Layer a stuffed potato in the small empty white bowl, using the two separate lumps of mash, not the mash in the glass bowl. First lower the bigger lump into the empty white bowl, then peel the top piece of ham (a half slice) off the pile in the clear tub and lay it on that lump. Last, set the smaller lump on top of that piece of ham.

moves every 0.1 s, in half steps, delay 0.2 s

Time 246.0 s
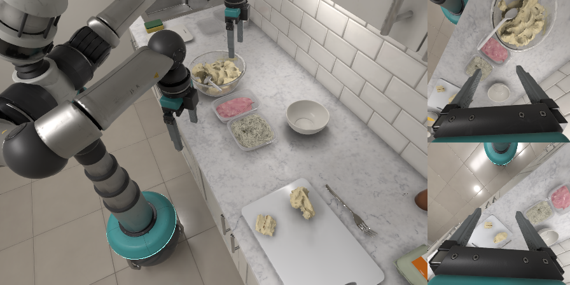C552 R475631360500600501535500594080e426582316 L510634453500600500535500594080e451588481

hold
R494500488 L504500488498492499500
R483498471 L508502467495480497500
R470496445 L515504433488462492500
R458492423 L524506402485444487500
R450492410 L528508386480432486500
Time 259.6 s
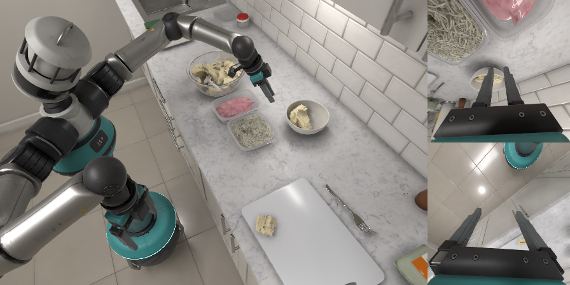C552 R448657311500600501535499594080e391618284 L541678439544590499519492598022e458623476

L469508517534584514500e493496507
L467508516533586513500e493502510
L466508518530586513500e492504512
L466510518527586514500e492504512
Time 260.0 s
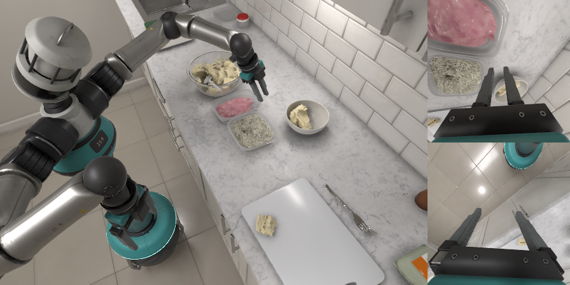C552 R448657311500600501535499594080e391618284 L534680443534594500573474564022e456623478

L469508517525588513500e493504510
L469508517523588513500e494504508
L468508519520588514500e492508512
L466508518517588514500e492506512
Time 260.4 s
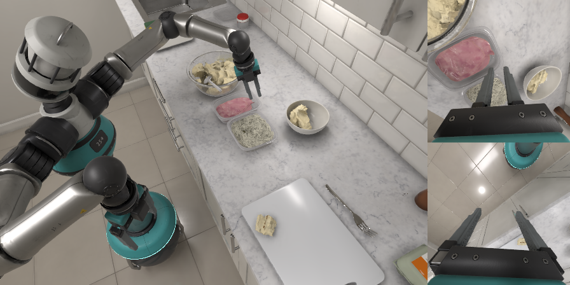C552 R448657311500600501535499594080e391618284 L526682447523597501597477493022e454625481

L466508518517590514500e494504508
L469506517513586514500e494504508
L470508516511580512500e494506508
L477506513508562510500
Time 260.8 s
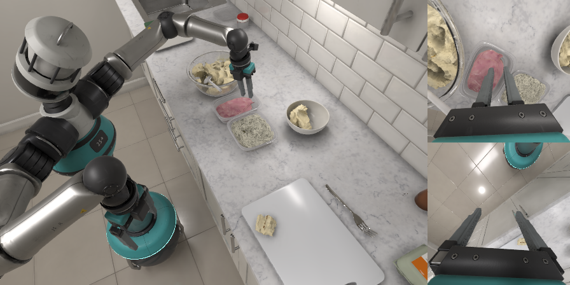C552 R448657311500600501535499594080e391618284 L519683450514599501578489439022e452626483

L486504510507542507500
L493502503504522505500
hold
L500500500
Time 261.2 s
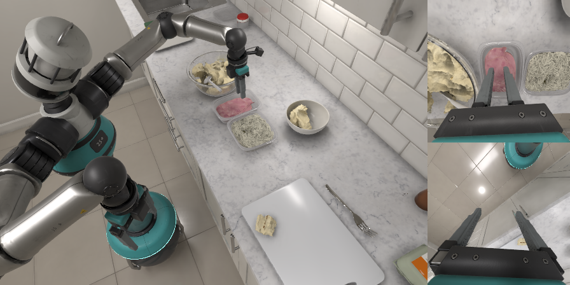C552 R448657311500600501535499594080e391618284 L514685453507600502543499410022e451627484

hold
L500502500
L495514497499500502500
L489532495498500506500
L486544493496500509500
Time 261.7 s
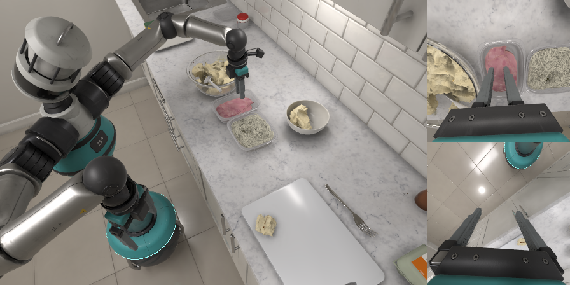C552 R448657311500600501535499594080e391618284 L514685452506600502540500408022e452627484

L487550491496500509500
L492544494
L497532498
L500524500
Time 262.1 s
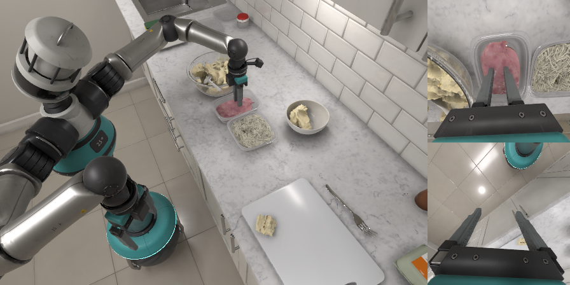C552 R448657311500600501535499594080e391618284 L511695451500600500540500408022e452629484

L500520500500500500490
L499522502
L499522502499500502491
L498520503501500503493
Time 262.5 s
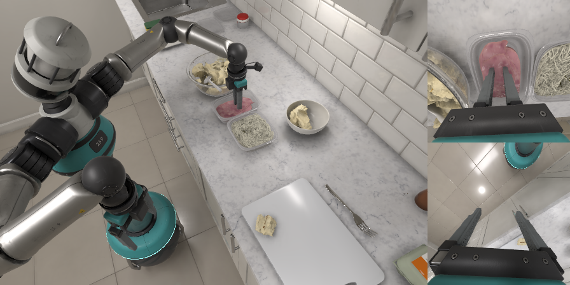C552 R448656311500600501535499594080e391618284 L511697450501600500540500408015e453631484

L499520504501500503494
hold
L498522503
L498520503
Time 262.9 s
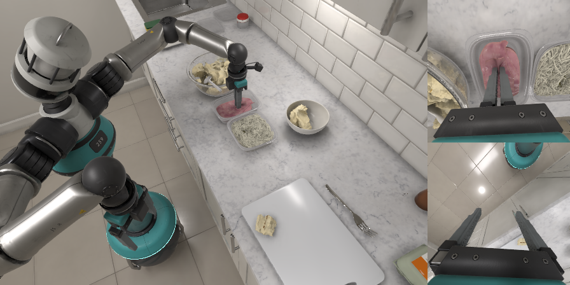C552 R448657311500600501535499594080e391618284 L511697450501600499539499408005e453631484

L498514503
L498500503502500501490
L498484503
L501466503
L500452500
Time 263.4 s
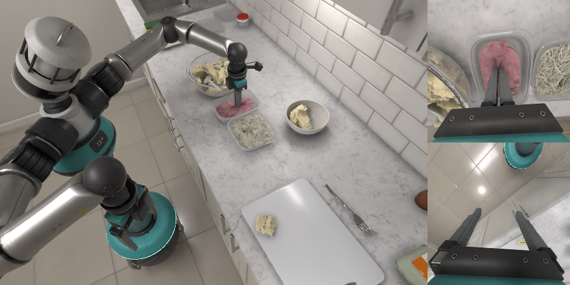C552 R448657311500600501535499594080e391618284 L511697451500600500540500408003e453631484

L500454500
L500462500
L500478500
hold
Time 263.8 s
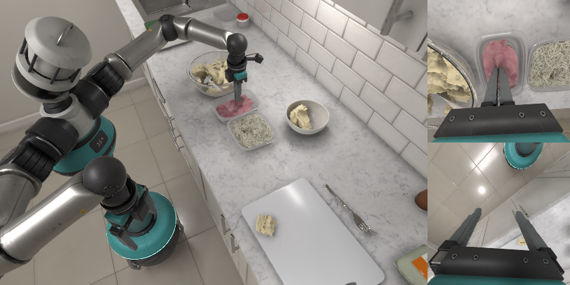C552 R448657311500600501535499594080e391618284 L511687451500600500540500408003e452628484

hold
hold
hold
hold
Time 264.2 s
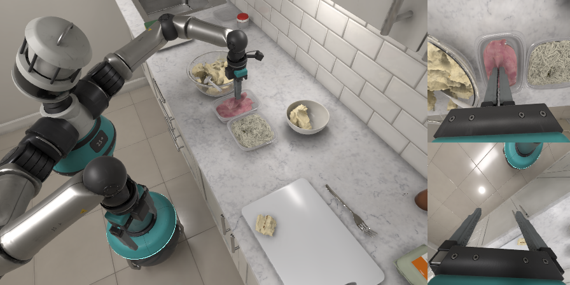C552 R448657311500600501535499594080e391618284 L511686451500600500540500408003e452628484

hold
L502496501
L506480502
L514460500500498500500
L535446492499488494500
L554446481498474489500
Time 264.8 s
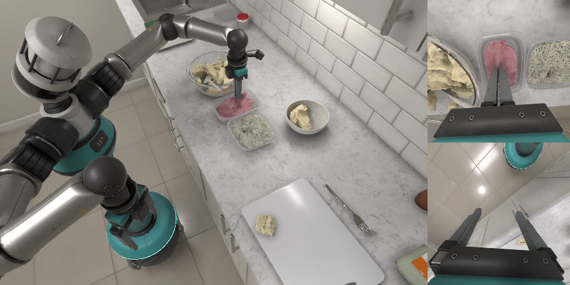C552 R448657311500600501535499594080e391618284 L512683451500600500540500408003e453627482

L576458470496458481500
L592474461494448477500
L598486456489442473500e531484444
L599492454488440472500
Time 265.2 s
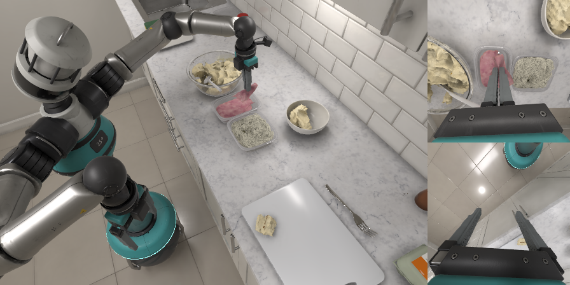C552 R448657311500600501535499594080e391618284 L523673448508600499556495417003e457623476

L598494456485442473500
L601500455480442472500
R500500500 L601506455478442472500
L596510459477446474500
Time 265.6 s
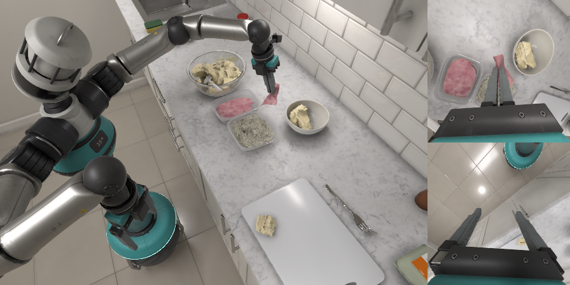C552 R448657311500600501535499594080e391618284 L544671439527596498582476448003e465621463

L576512467480458479500
L552512477485472483500
L527506489492484490500
L511502498
